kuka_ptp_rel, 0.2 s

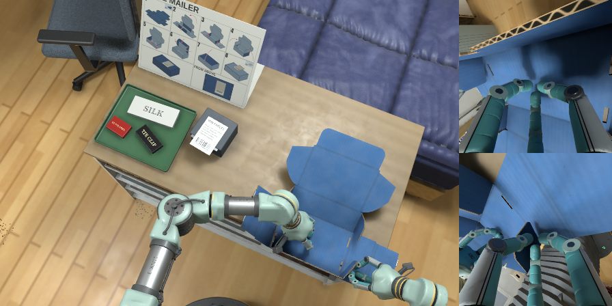R joints 49 54 -47 98 -113 93 -19, 493 -241 780, 7 56 -82, -90 -32 -30, 11, tips 0 -13 146, 12 7 147, -12 7 146. L joints 73 15 -82 82 108 -77 12, 525 -71 761, -1 -48 -88, -30 84 -45, 10, tips 0 12 145, 12 -7 146, -12 -7 146. Torso joints 248. Base. Camera 260 64 2052, 30 15 -94, 43 -90 0

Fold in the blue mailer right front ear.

R: PTP_REL {A1 5.20, A2 -5.09, A3 -4.66, A4 -5.39, A5 -1.73, A6 5.58, A7 -0.58}
R: GRIP(12.7)
R: SET_thumb({thumb_x 0.0, thumb_y -0.3, thumb_z 0.9})
L: PTP_REL {A1 0.01, A2 0.01, A3 -0.01, A4 0.07, A5 -0.03, A6 0.01, A7 0.06}
L: GRIP(26.8)
